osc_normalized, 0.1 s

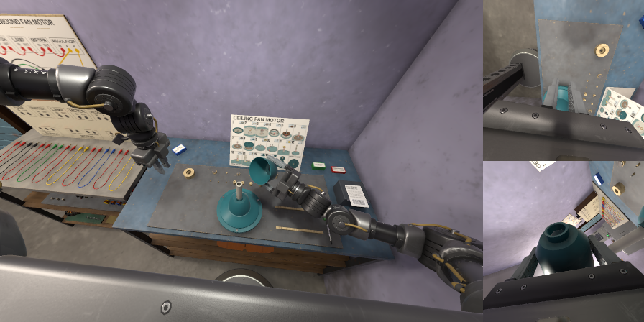R 500 -41 294, 55 83 8, -39 34 -85, 91. L 449 318 323, 0 0 -100, 98 -18 0, 19. Base. Head 6 50. Camera 127 7 777, 64 6 -77, 10 -100 0

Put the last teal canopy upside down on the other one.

[-0.051, 0.089, 0.053, 0.143, 0.191, 0.122, -0.57, 0.000, 0.000, 0.000, 0.000, 0.000, 0.000, 0.66, 0.000, 0.000, 0.000, 0.000, 0.000]
